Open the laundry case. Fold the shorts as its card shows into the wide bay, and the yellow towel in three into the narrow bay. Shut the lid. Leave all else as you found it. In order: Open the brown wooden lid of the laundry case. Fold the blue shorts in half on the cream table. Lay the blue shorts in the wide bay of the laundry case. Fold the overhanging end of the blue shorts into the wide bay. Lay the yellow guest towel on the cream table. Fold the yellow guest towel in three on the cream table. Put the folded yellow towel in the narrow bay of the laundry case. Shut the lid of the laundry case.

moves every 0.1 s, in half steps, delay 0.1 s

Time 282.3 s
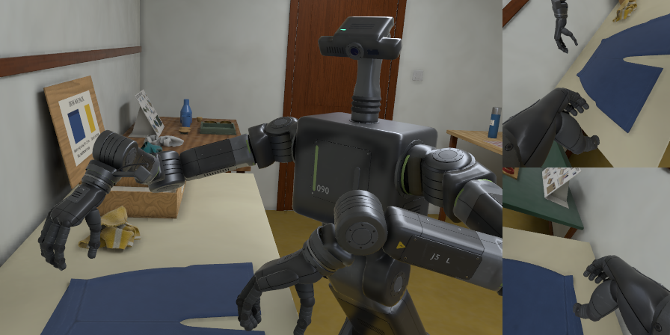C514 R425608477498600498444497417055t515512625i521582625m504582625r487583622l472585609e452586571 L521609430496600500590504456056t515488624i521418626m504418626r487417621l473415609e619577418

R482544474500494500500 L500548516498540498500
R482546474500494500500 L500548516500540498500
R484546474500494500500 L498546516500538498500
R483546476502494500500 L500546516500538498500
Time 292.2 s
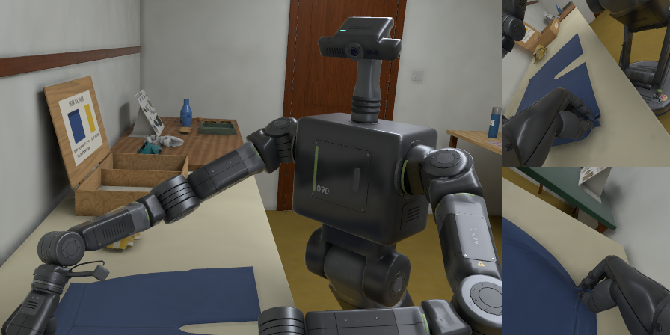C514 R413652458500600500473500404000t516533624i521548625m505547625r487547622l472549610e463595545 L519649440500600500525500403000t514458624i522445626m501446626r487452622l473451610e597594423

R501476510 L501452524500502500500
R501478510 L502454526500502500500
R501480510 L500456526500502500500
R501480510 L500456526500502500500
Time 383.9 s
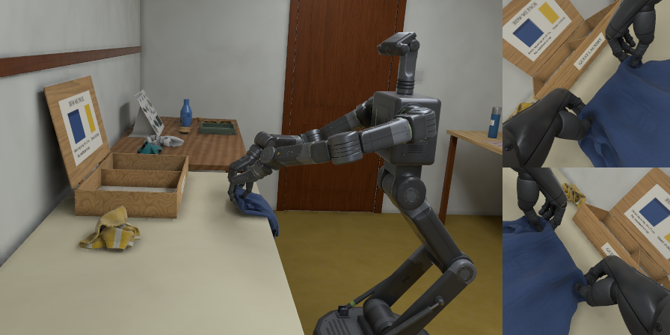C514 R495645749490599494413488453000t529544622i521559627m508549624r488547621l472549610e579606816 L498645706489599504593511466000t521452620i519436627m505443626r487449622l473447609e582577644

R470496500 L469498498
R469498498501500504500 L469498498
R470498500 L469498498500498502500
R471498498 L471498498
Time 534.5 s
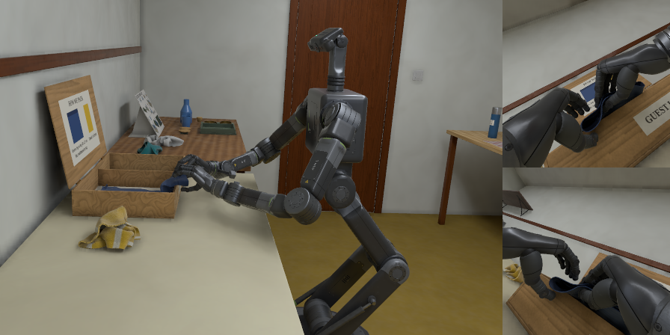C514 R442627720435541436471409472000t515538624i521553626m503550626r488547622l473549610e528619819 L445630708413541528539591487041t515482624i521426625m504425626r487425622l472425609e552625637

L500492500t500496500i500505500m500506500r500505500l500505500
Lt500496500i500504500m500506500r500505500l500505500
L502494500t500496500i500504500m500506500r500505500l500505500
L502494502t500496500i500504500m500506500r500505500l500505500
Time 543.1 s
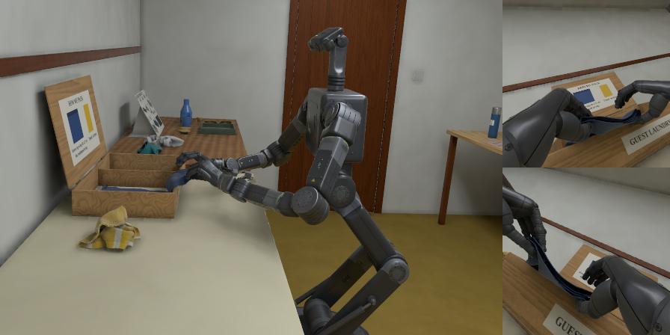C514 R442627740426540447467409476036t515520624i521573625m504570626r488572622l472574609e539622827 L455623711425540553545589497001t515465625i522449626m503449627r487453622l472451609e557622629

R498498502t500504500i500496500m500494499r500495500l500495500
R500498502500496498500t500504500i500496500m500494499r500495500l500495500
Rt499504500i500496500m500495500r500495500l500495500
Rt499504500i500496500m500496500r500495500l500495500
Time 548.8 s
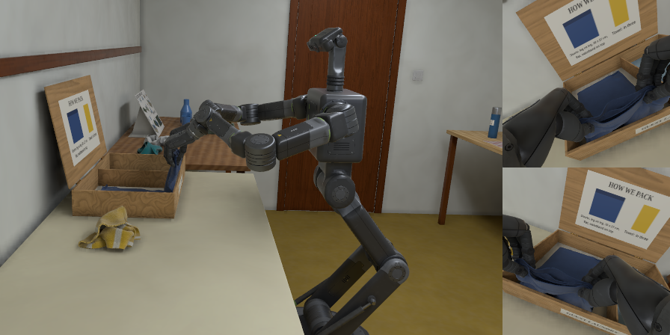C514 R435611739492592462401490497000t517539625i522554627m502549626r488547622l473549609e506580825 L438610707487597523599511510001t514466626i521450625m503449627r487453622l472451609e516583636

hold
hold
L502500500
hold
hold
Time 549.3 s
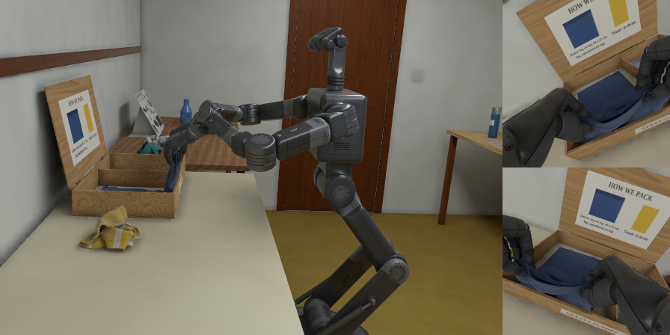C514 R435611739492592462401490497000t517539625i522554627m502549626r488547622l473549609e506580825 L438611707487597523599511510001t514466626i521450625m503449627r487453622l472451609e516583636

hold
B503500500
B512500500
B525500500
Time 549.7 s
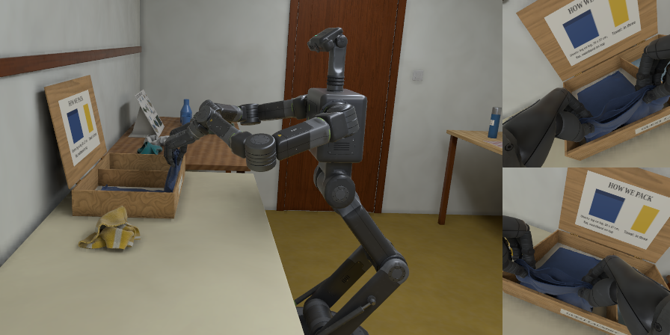C514 R435610739491592462401489497000t517539625i522554627m502549626r488547622l473549609e504580825 L437610707487596523599511510001t514466626i521450625m503449627r487453622l472451609e514583636

B537500500
B546500499
B550499499
B550499500
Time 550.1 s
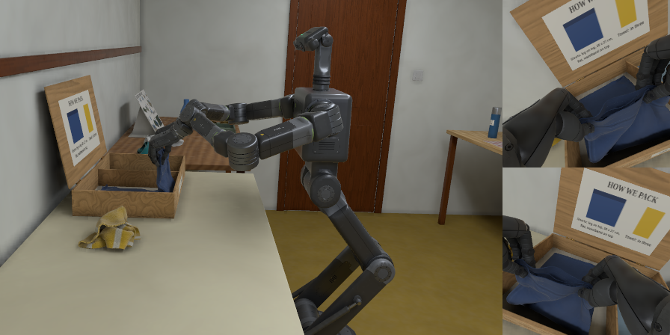C514 R415611738492592462401490497000t517539625i522554627m502549626r488547622l473549609e486580824 L417611706487597523599511510001t514466626i521451625m503449627r487453622l472451609e496583635

B547500500
B539500500
B529500500
B516500500
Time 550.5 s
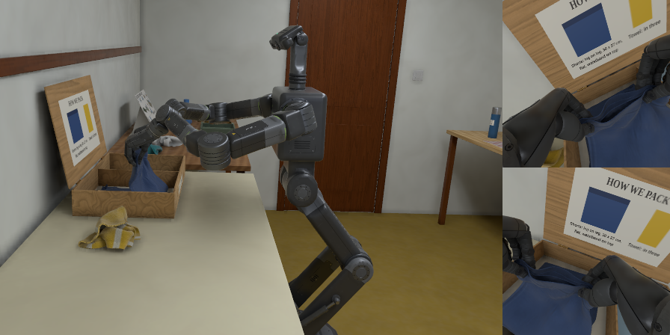C514 R397611737492592462401490497000t517539625i522554627m502549626r488547622l473549609e469580823 L400611704488597523599510510001t514466626i521451625m503449627r487453622l472451609e479583633

hold
hold
L506496499
hold
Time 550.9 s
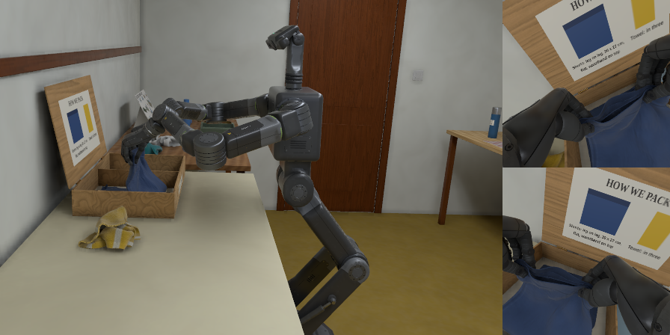C514 R398610737491592462401489497000t517539625i522554627m502549626r488547622l473549609e468580823 L400610705487596523599511510001t514466626i521451625m503449627r487453622l472451609e478583633

hold
hold
hold
hold
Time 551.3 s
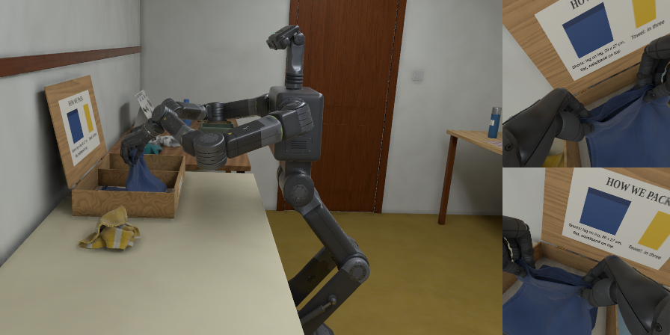C514 R397611737492592462401490497000t517539625i522554627m502549626r488547622l473549609e468580823 L399611704487597523599511510001t514466626i521451625m503449627r487453622l472451609e477583633

hold
hold
hold
hold
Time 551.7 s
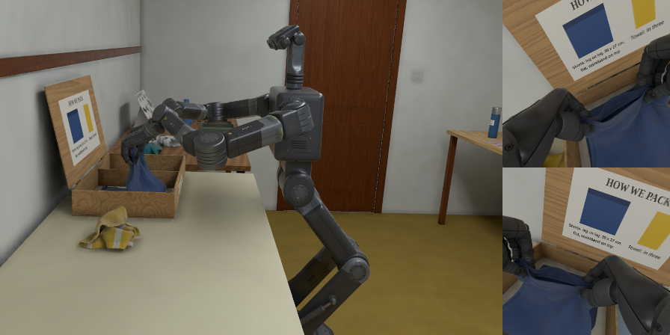C514 R397611737492592462401490497000t517539625i522554627m502549626r488547622l473549609e468580823 L399611704487597523599511510001t514466626i521451625m503449627r487453622l472451609e478583633

hold
hold
R516484502500498498500 L518484500499500496500
R531472502501498494500 L532470500501502494500
R537464503501498492500 L540460499501502492500
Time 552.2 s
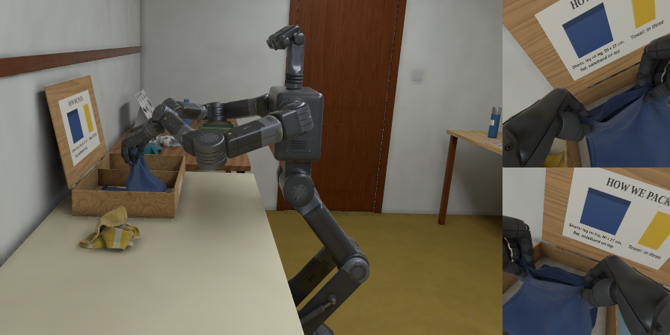C514 R399609737493592462400491496000t517539625i522554627m502549626r488547622l473549609e468579824 L401609704489597523599509510001t514466626i521451625m503449627r487453622l472451609e478582632

R537464503501496492500 L540462497501502492500
R535464503499496492500 L538462497501502490500
R535466503499496492500 L538466499501502490500
R537468503501498494500 L542470500
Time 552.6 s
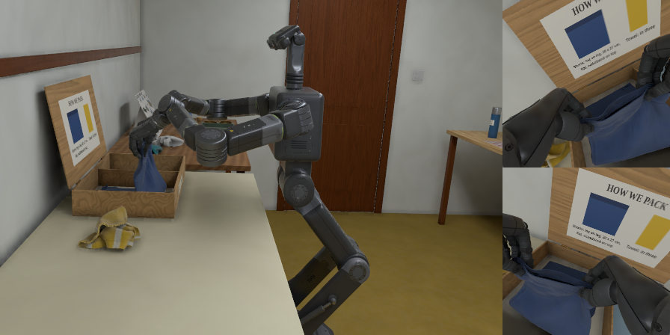C514 R406603738499593462400497494000t517539625i522554627m502549626r488547622l473549609e468576826 L409602704495597524600503508001t514466626i521451625m503449627r487453622l472451609e478578630

R539472505501498496500 L546478500
R545482502500500500500 L551486501500500502500
R549490503499502506500 L553492503501500506500
R551494503499504508500e515498522 L553496503499498508500e512498482
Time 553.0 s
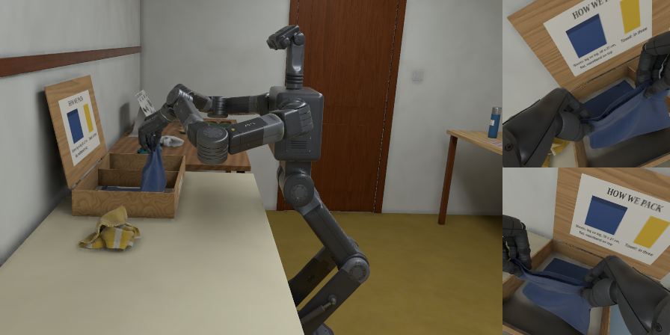C514 R414598739500593463400498494000t517539625i522554627m502549626r488547622l473549609e470575830 L419598705495597524600503508001t514466626i521451625m503449627r487453622l472451609e480578627

R551494503499502508500 L553496503499498508500
R549494503499502508500 L555496505499498506500
R547496504499504506500 L551496503499498506500
R531496502 L533496502
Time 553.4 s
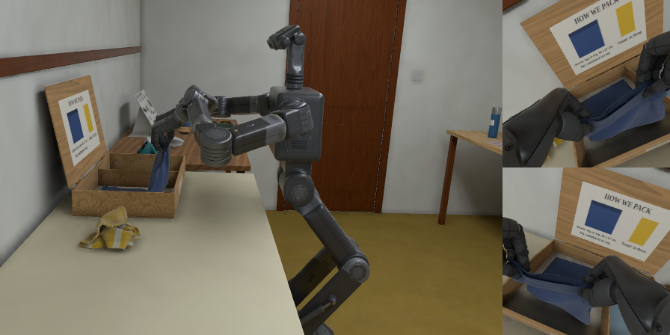C514 R424598739493592462400491496000t517539625i522554627m502549626r488547622l473549609e473575834 L430598705489597524599509510001t514466626i521451625m503449627r487453622l472451609e483578624

R512496500 L514498500
hold
hold
hold
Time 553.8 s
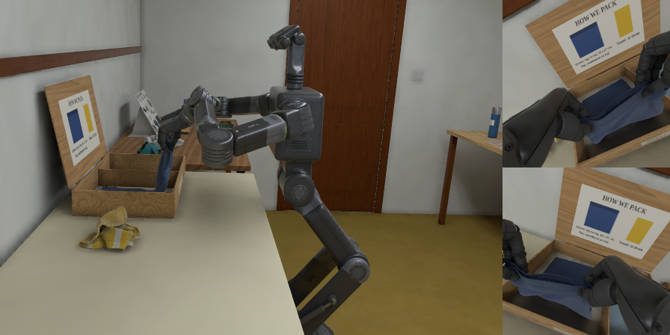C514 R426598739492592462400491497000t517539625i522554627m502549626r488547622l473549609e473575834 L432598705488597523599510510001t514466626i521451625m503449627r487453622l472451609e483579624

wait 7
L502498500
hold
hold
R500498500 L498498500
R484500500502498498500 L482500498500502498500
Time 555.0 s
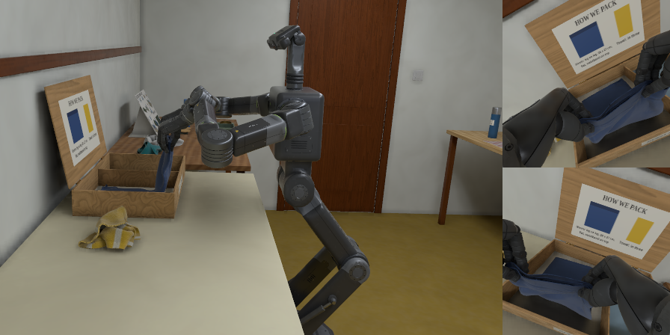C514 R426598739492592462400491497000t517539625i522554627m502549626r488547622l473549609e473575834 L432598705488597523599510510001t514466626i521451625m503449627r487453622l472451609e483579624

R466502499501496496500 L463502497499502496500
R455502496501496494500 L453504496501502494500
R453502496499498494500 L449504497501502494500
R453502498499498494500 L451504497501502494500
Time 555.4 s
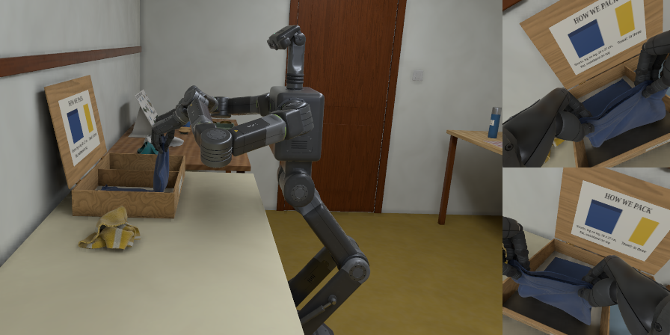C514 R419599739497593463400494494000t517539625i522554627m502549626r488547622l473549609e471575831 L424599705492597524599506508001t514466626i521451625m503449627r487453622l472451609e481579626

R457502498501498494500 L453502496499502494500
R457502498501498494500 L453502496501502494500
R457506498501498494500e485492480 L451502497501500494500
R457512498 L453510496e488494516
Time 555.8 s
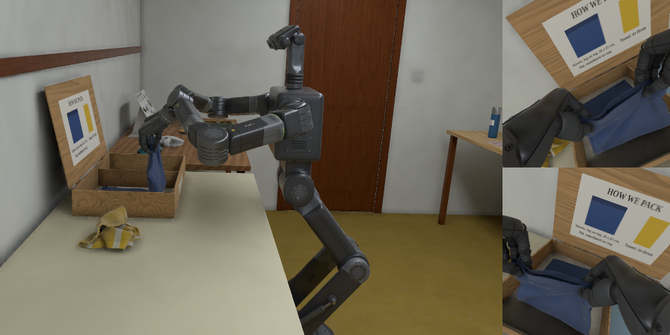C514 R410600738502593463400499493000t517539625i522554627m502549626r488547622l473549609e468574827 L414600704497597524600501507001t514466626i521451625m503449627r487453622l472451609e478578630

R461518497 L455516496
R463520497 L459520497
R464522499 L461522497
R461522497 L459522497
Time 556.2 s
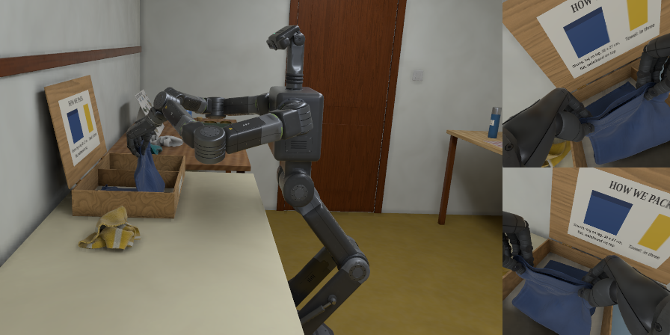C514 R401604738503593463400500492000t517539625i522554627m502549626r488547622l473549609e466576823 L404604704498597524600500507001t514466626i521451625m503449627r487453622l472451609e476578633

R463522497 L457524498
R463522497 L459522497
R464522499 L459524495
R469526498 L463526497
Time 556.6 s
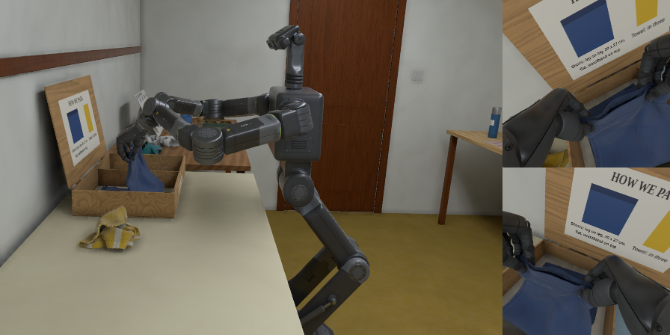C514 R393609737503593463400500492000t517539625i522554627m502549626r488547622l473549609e464578818 L395609703498597524600500507001t514466626i521451625m503449627r487453622l472451609e474580638

R473532498 L469532498
R475536497 L471536498
R476534499 L473538498
R476534499 L471538498
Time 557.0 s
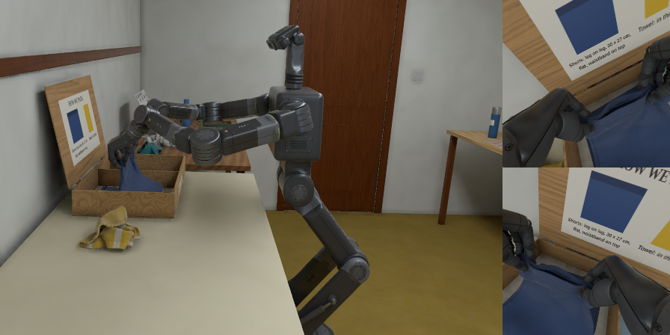C514 R387617737503593463400500492000t517539625i522554627m502549626r488547622l473549609e463581814 L388616702498597524600500507001t514466626i521451625m503449627r487453622l472451609e473583642

R476534499 L471538498
R475536497 L471536498
R478532499 L475534497
R488518500e496502486 L486520498
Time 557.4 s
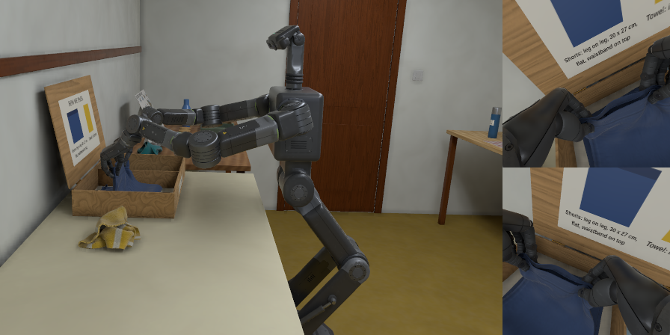C514 R381625736503593463400500492000t517539625i522554627m502549626r488547622l473549609e463584809 L381624702498597524600500507001t514466626i521451625m503449627r487453622l472451609e472585647

L496506499
R502496500
hold
hold
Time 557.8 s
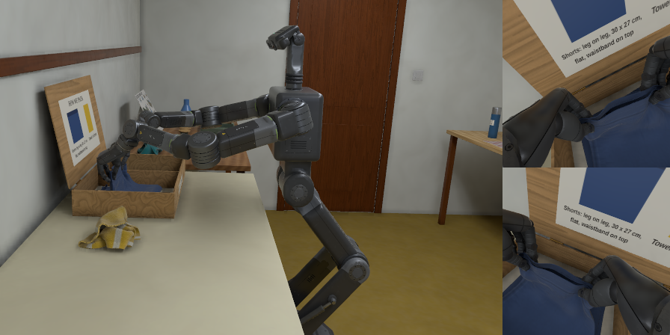C514 R380626736503593463400500493000t517539625i522554627m502549626r488547622l473549609e462583809 L380626702498597524600500507001t514466626i521451625m503449627r487453622l472451609e472585648

L502498500
hold
hold
hold
R504496499
hold
R502496500
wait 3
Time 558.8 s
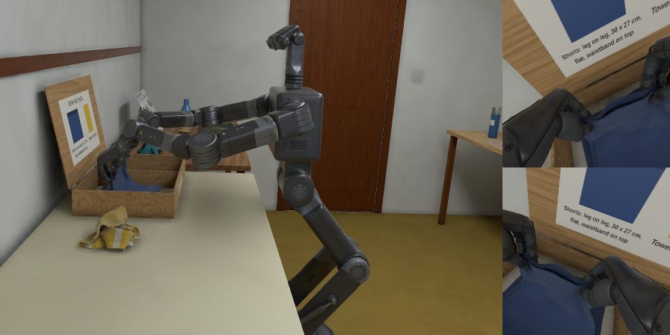C514 R380626736503593463400500493000t517539625i522554627m502549626r488547622l473549609e462583809 L380627702498597524600500507001t514466626i521450625m503449627r487453622l472451609e472586648

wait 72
R496508499 L498508498
R490520499 L492520499500502500500e494500515
R488528498498500500500 L488528498e494500517
R488526498 L488526498
R488526500 L490528497
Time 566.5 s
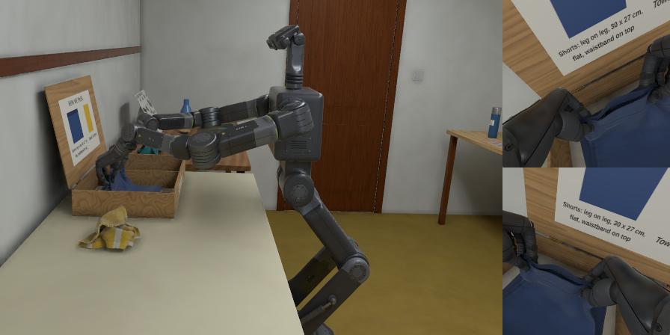C514 R377631736503593463400500493000t517539625i522554627m502549626r488547622l473549609e462585806 L378631702498597524600500507001t514466626i521450625m503449627r487453622l472451609e471586650

R488526500 L492526499500500498500
R488526500500500500500 L492526499
R488528500500500498500 L492528499500500498500
R490528499499498496500 L492528499499500496500
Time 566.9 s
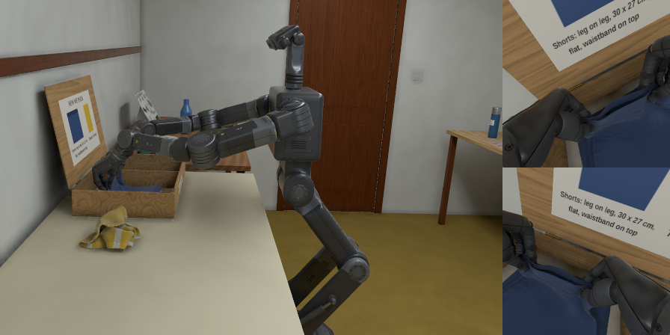C514 R374637736503593462400500492000t517539625i522554627m502549626r488547622l473549609e462587801 L375637702499597524600499506001t514466626i521450625m503449627r487453622l472451609e470588654

R492528499 L492528499
R492526499499498496500 L494528499499502496500
R492528499501498496500 L494528499499502496500
R492528499501498496500 L494526499499502496500
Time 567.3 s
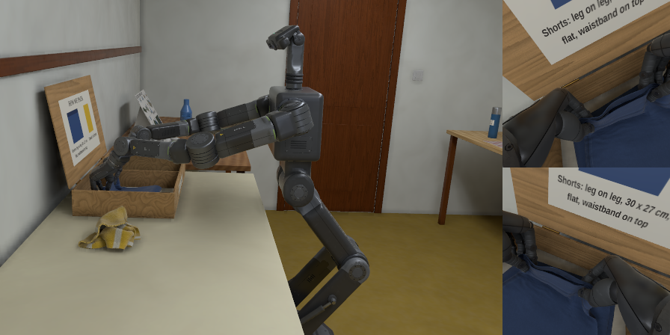C514 R372643735507592462400503491000t517539625i522554627m502549626r488547622l473549609e461589794 L373644701503597524600496506001t514466626i521451625m503449627r487453622l472451609e469588661

R496526499501498496500 L496526499499502496500
R498516498 L498518498499500496500
hold
hold
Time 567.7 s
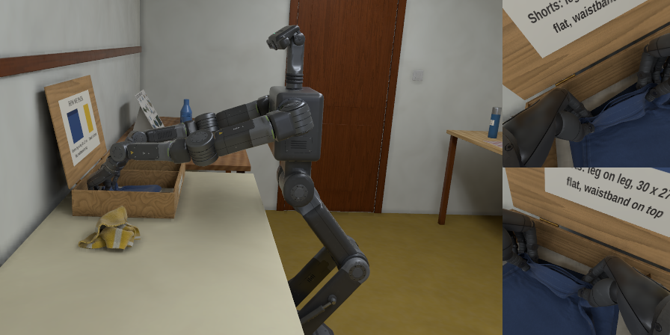C514 R370648735509592463401506490000t517539625i522555627m502549626r488547622l473549609e461589789 L372647701505597524600493505001t514466626i521450625m503450627r487453622l472451609e468587667

hold
hold
R502492502500502502500 L506496497500500502500
R501484504501504504500 L508490497499498506500
R498484502501504506500 L505490495499496508500
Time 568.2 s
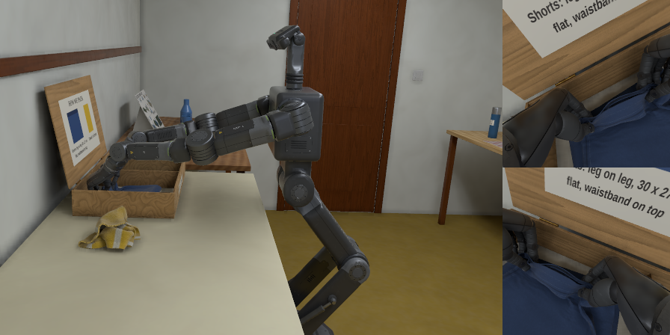C514 R370647735508593463401505491000t517539625i522555627m502549626r488547622l473549609e461589791 L372647701504597525600494505001t514466626i521450625m503450627r487453622l472451609e469588664

R496488501501502508500 L502492498499498508500
R494492501499502508500 L496494499499498508500
R494496501499504506500 L494498499499498506500
R496496501499502504500
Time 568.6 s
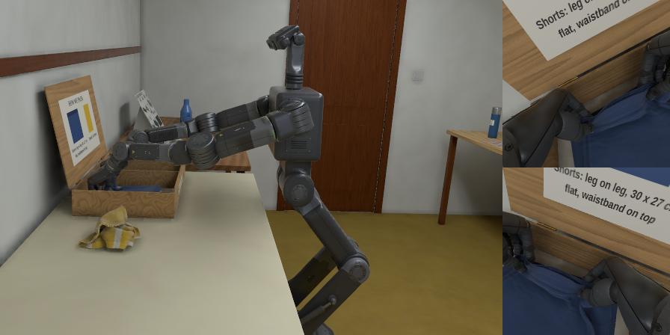C514 R369645736503593463400500493000t517539625i522555627m502549626r488547622l473549609e461590792 L371646701498597524600500507001t514466626i521450625m503450627r487453622l472451609e469589662

L502498498500500502500
R502496500
hold
hold
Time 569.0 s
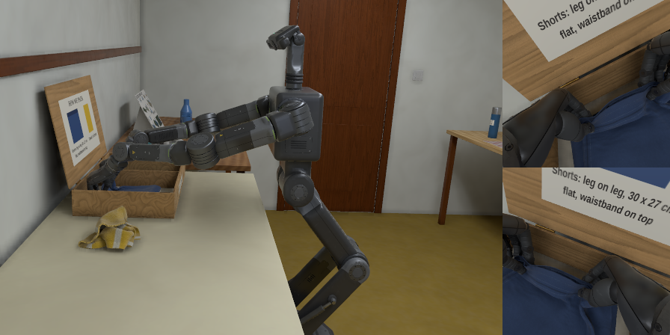C514 R368645735501593463400499493000t517539625i522555627m502549626r488547622l473549609e461590792 L370646701497597524600501508001t514466626i521450626m503450627r487453622l472451609e470589662

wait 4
Rt504540477i497475488m503488493r500502500l499502500 L502498500t506456477i497521489m502513492r500498500l500498500
Rt501521490i498489495m502500497r499508500l498508501 L502496500t504475489i499504498m502501496r500492500l499493501
Rt499496499i499507499m501513500r500516500l498516501 Lt501499497i499489500m500489498r499482500l499484501
R502496500t498487500i499511499m500518501r500517500l500518500 L502494500t500509499i499484500m498486499r500485500l500482500
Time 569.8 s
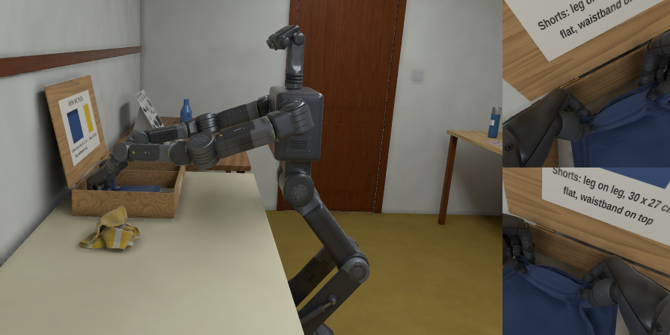C514 R368645735501593463400499493000t517540624i521556627m503552626r487552622l471554610e461590792 L370646701497597524600501508002t515464625i522447626m506446626r487448622l471447610e469589662

Rt498484500i500512498m501516500l501511499 Lt500513500i500484499m498486499r501492499
Rt499487500m501509499r500507500l501506499 L500494502t500512501i500489499m499491500r501494500l501493499
R504496499t500496500i500503500m501502499r500503500l501503499 Lt500504501i500497500m499497500
Rm500499500 L502494502i500502500m500501500
